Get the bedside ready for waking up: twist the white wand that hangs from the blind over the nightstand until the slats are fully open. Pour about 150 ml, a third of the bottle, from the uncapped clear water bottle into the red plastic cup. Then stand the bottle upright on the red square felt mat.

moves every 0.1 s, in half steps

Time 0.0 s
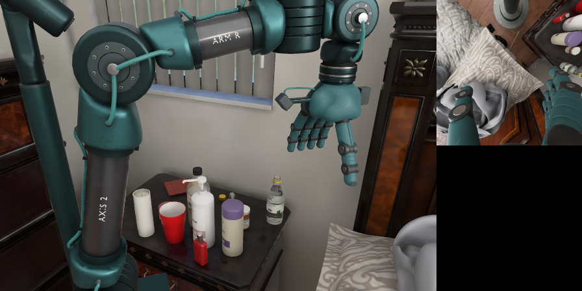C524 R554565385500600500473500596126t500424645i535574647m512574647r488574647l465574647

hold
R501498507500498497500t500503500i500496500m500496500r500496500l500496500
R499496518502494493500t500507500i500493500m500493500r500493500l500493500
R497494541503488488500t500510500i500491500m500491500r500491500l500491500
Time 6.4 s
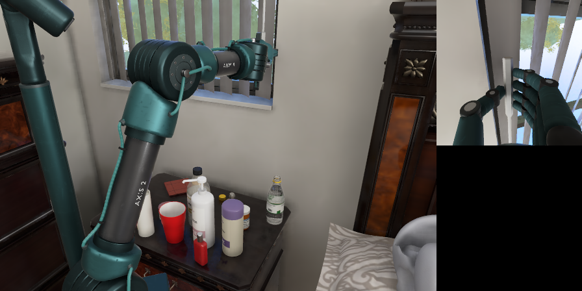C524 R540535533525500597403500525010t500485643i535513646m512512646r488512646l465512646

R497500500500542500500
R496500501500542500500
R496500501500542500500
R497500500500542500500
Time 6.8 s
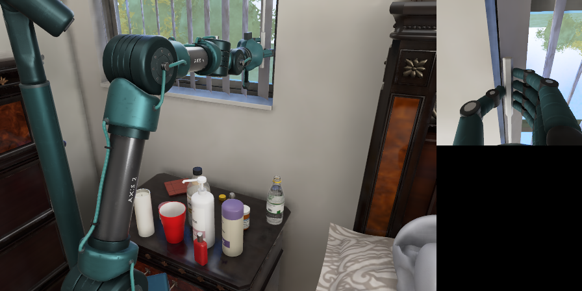C524 R539535534551500586414500551010t500485643i535513646m512513646r488512646l465512646

R498500501500542500500
R498500501500540500500
R498500501500542500500
R498500501500542500500
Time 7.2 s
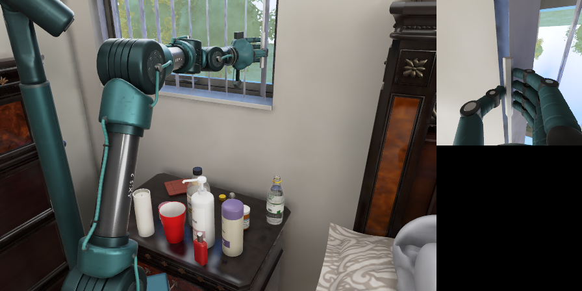C524 R539535534573500568432500573010t500485643i535513646m512513646r488513646l465512646

R498500501500542500500
R498500501500540500500
R500500500502534499500
R500500500502526499500
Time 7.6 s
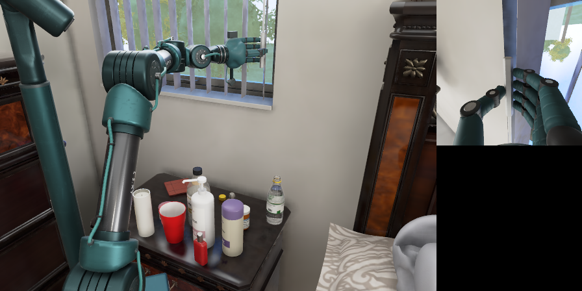C524 R539535534587500549451500587010t500485643i535513646m512513646r488513646l465513646

hold
R502500496500506500500
R502500496
hold
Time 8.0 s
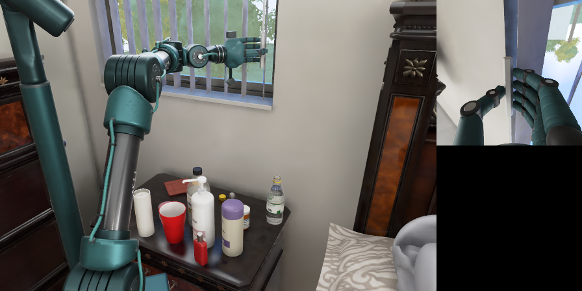C524 R538535535589500545455500589010t500484644i535512646m512512646r488512646l465512646

hold
R502502499t500514494i500494498m500494498r500494498l500494498
R500502500t500501500i500499500m500499500r500499500l500499500
Rt500499500i500501500m500501500r500501500l500501500
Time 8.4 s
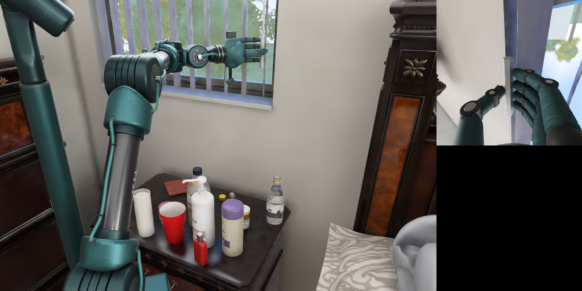C524 R538535535589500545455500589012t500483644i535513647m512513647r488513646l465513646

hold
Rt500500499i500501500m500501500r500501500l500501500
R500502500t500500499i500501500m500501500r500501500l500501500
R487502493t500496500i500505500m500505500r500505500l500505500
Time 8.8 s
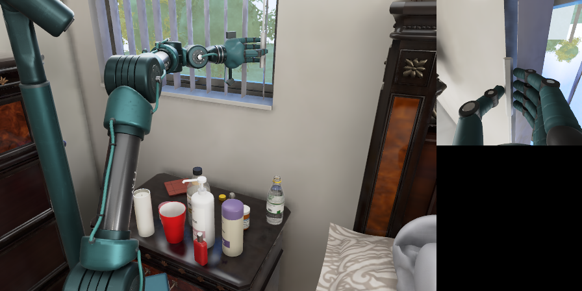C524 R538536534589500545455500589015t500482644i535515647m512515647r488515647l465515647

R470500485498500501500t500490500i500511500m500511500r500510500l500510500
R457500475492494503500t500487500i500512500m500512500r500512500l500512500
R456508471487486506500t500486500i500513500m500512500r500513500l500513500
R471524467480478511500t500487500i500512500m500512500r500512500l500512500
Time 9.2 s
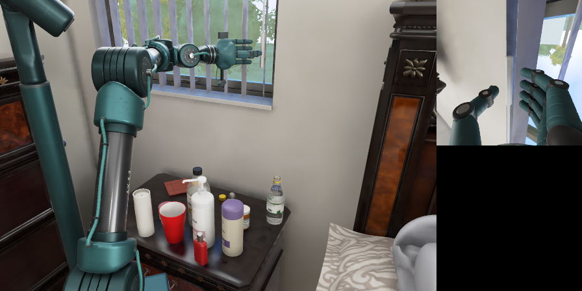C524 R530537530586505550450504586040t500470644i535528647m512528647r488528647l465528647

R492544468476476514500t500487500i500512500m500512500r500512500l500512500
R513562464474476515500t500487500i500511500m500512500r500512500l500512500
R524576463473476514500t500486500i500512500m500512500r500512500l500512500
R529586456473474514500t500486500i500512500m500512500r500512500l500512500
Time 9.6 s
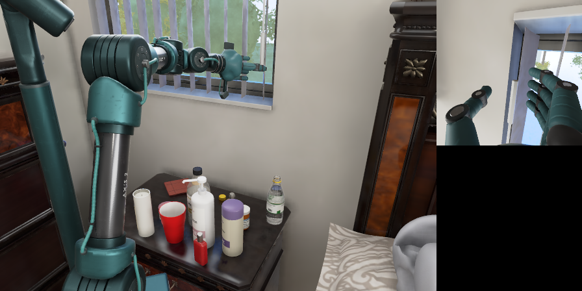C524 R532551522576523561435514575067t500457644i535542647m512542647r488542647l465542647

R532590454474474515500t500486500i500512500m500512500r500512500l500512500
R533594451476476514500t500486500i500511500m500512500r500512500l500512500
R534596450477478513500t500490500r500508500l500508500
R531594450477478513500t500494500
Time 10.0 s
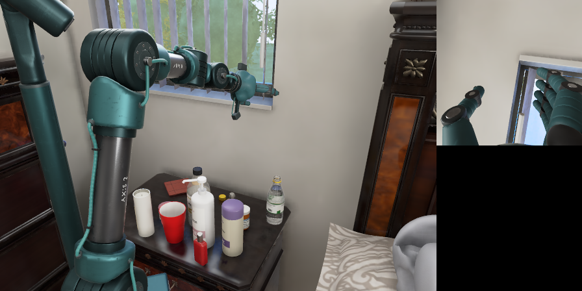C524 R538570513562540567423518561093t500444645i535554647m512555647r488555647l465555647

R533594448478478515500
R530592448480478513500
R529592449482478512500
R529592449482478512500
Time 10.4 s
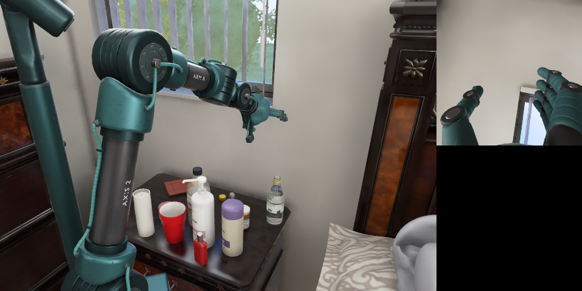C524 R544590502547555569413518545095t500443645i535555647m512556647r488555647l465555647

R530592448482478512500
R530592448482478512500i500501500
R529592449484478512500
R526594449484478512500
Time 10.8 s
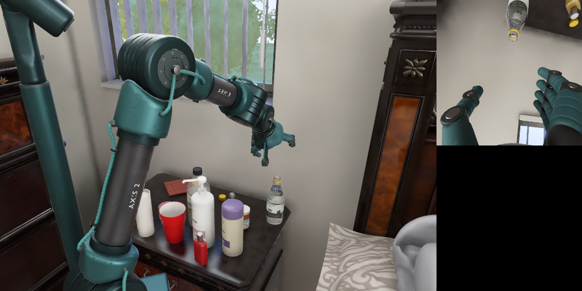C524 R549609491532566568406515529095t500443645i535555647m512556647r488555647l465555647

R527596448484478512500
R527596450484476512500
R527598450487476513500
R527598453487474513500
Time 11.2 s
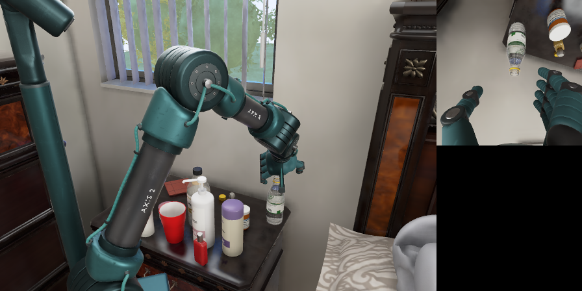C524 R554628481514575565401509512095t500443645i535555647m512556647r488555647l465555647

R523596459487472513500
R519594469487470513500
R515582483490470513500
R508558497492476509500
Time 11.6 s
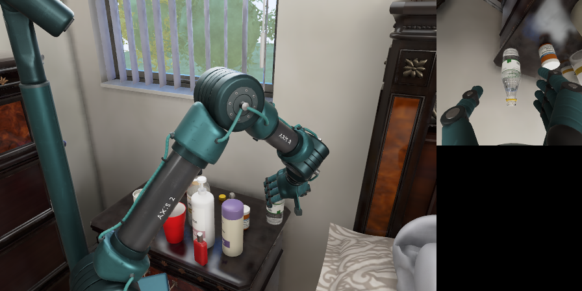C524 R558647475494580560400500490095t500443645i535555647m512556647r488555647l465555647

R504536505495484507500
hold
R500506503498498501500
hold
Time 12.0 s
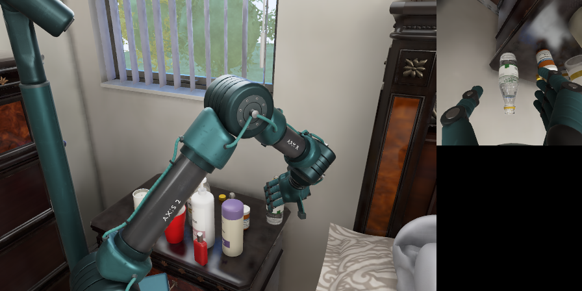C524 R557650476490581558401498486095t500443645i535555647m512556647r488555647l465555647

hold
hold
R499510511t500503500i500498500m500498500r500497500l500497500
R497524525t500505500i500496500m500496500r500496500l500496500
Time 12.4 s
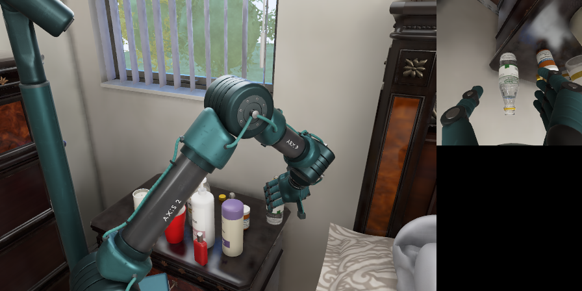C524 R557651478490581558401498486093t500443645i535555647m512555647r488554647l465554647

R494540541r500496500l500496500
R493550549i500496500m500496500r500496500l500496500
R492556555i500496500m500496500r500496500l500496500
R493558556t500502500i500496500m500496500r500496500l500496500
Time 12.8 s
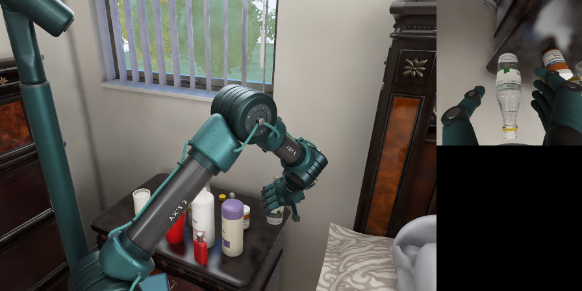C524 R556661488490581558401498486085t500447645i535550647m512550647r488549647l465549647

R491554556t500503500i500497500m500496500
R491554553t500503500
R493546546t500500499i500500499m500500499
R494538538t500505500i500498500m500498500r500497500l500497500
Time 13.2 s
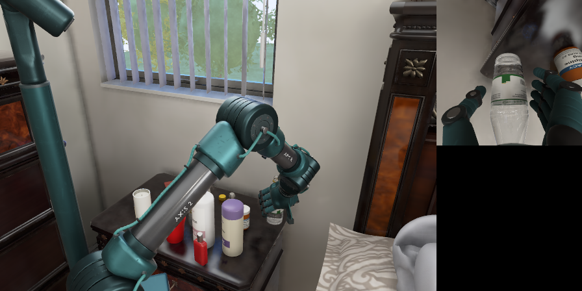C524 R554671498490581558401498486081t500448644i535548647m512547646r488548647l465548647

R497524525t500501500i500499500m500499500r500499500l500499500
R498514514t500503500i500499500
R498506507t500501500
Rm500501500
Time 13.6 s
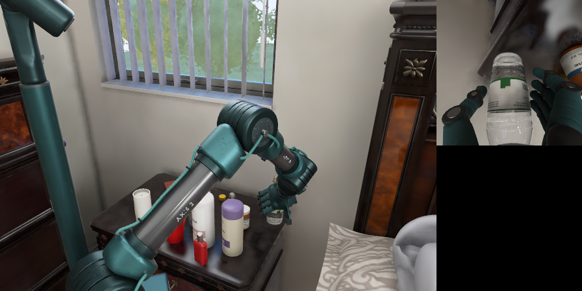C524 R554674501490581558401498486078t500450644i535547647m512546647r488546647l465546647

hold
hold
Rt500504500i500496500m500496500r500497500l500497500
Rt500507500i500493500m500493500r500493500l500493500
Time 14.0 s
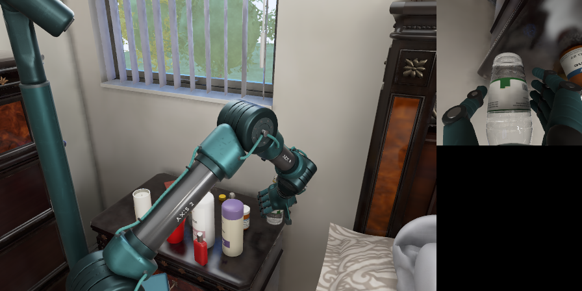C524 R554674501490581558401498486076t500451644i535545647m512545647r488545647l465545647

Rt500510500i500490500m500490500r500490500l500490500
Rt500510500i500489500m500489500r500489500l500489500
Rt500509500i500488500m500488500r500489500l500489500
Rt500510500i500488500m500492500r500488500l500488500
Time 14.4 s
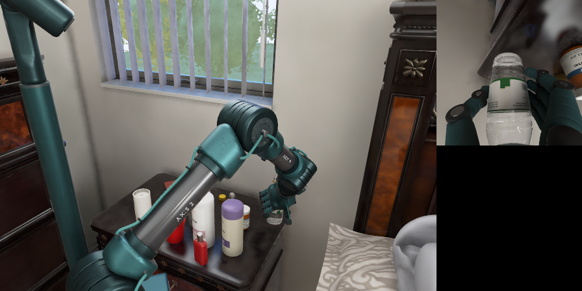C524 R554674501490581558401498486058t500459645i535532647m512536647r488534647l465533647

Rt500499500i500488500m500501500r500500499l500488500
Ri500488500l500488500
Rt500504499i500500499m500498499r500497499l500501499
Rt500513498i500500499m500494499r500494500l500502499
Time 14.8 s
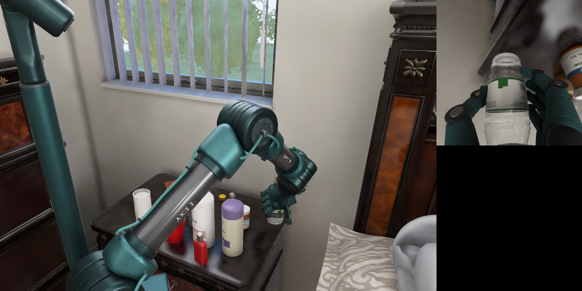C524 R554674501490581558401498486060t500457645i535528647m512536647r488533646l465524646

Rt500520497i500498498m500492499r500492499l500500499
Rt500520497i500495499
Ri500494499m500492499r500491499l500497499
Rt500517497
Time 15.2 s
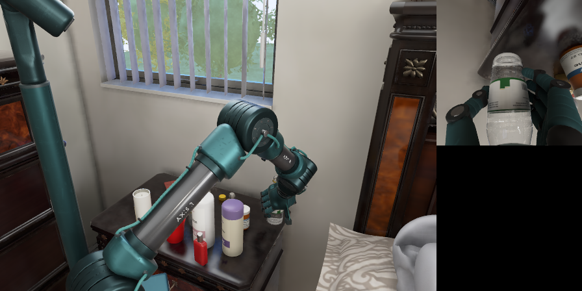C524 R554674501490581558401498486057t500460644i535529647m512536647r488533647l465523645

Rm500491499
hold
hold
R500490500
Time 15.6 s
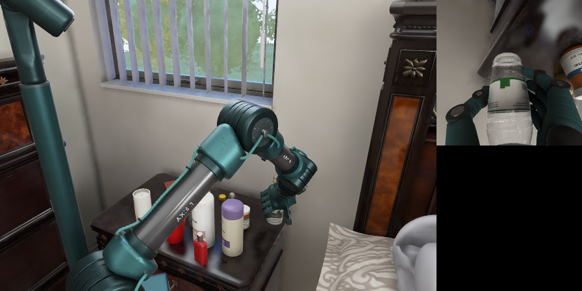C524 R554674501490581558401498486057t500460644i535529647m512536647r488533647l465522645

R500474500
R498446501495504504500
R493422501491510507500
R479400496485514510500
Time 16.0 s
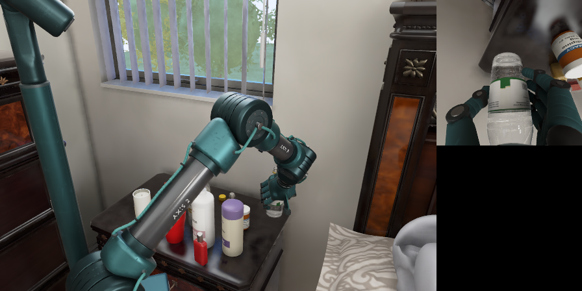C524 R553663501490583555401494490057t500460644i535529647m512536647r488534647l465522645

R464394493482518509500
R447396491482518509500
R436402490483518511500
R430408489484518512500
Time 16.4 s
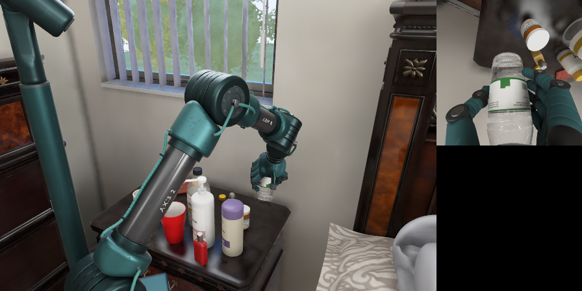C524 R542643499490588545401486504057t500460644i535529647m512536647r488534647l465522645

R426412490483518511500
R421414491485518510500
R418416493485518510500
R415422493485520510500
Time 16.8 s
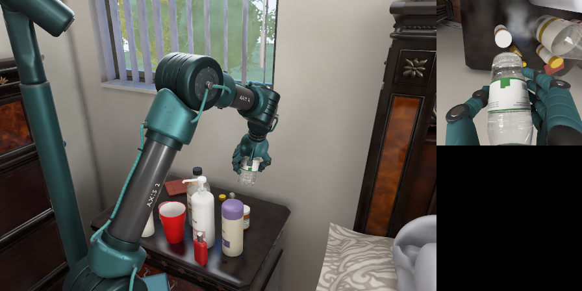C524 R526626497489592537404481519057t500460644i535529647m512536647r488534647l465522645

R413424493482520509500
R411428491481520505500
R407434492480520503500
R403440490478522502500
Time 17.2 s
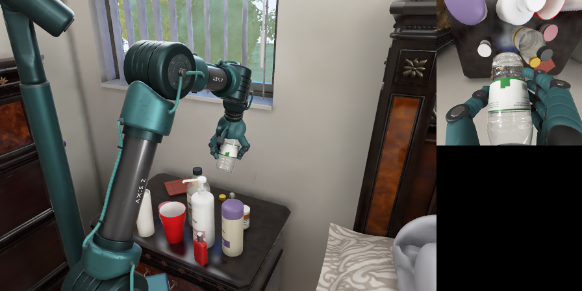C524 R507613495490596526409481536057t500460644i535529647m512536647r488534647l465522645

R399448485476522499500
R395456484475522497500
R395466481473524495500i500493498r500489497
R395480481472526497500
